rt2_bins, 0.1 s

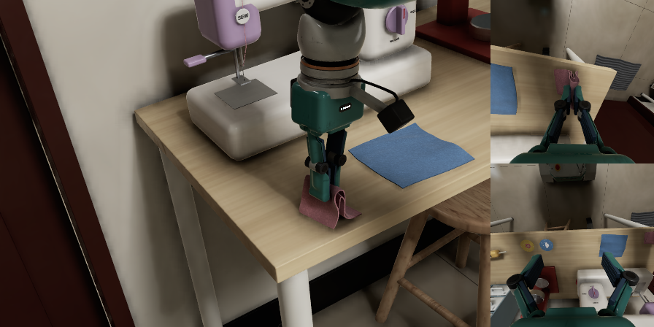R 550 24 989, 0 0 -100, 0 100 0, 96. L 620 379 797, -3 13 -99, -17 98 13, 4. Camera 134 689 1214, 77 -33 -54, -47 -87 -13

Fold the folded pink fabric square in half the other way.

0 128 128 128 128 128 128 0 128 126 127 128 128 128 253
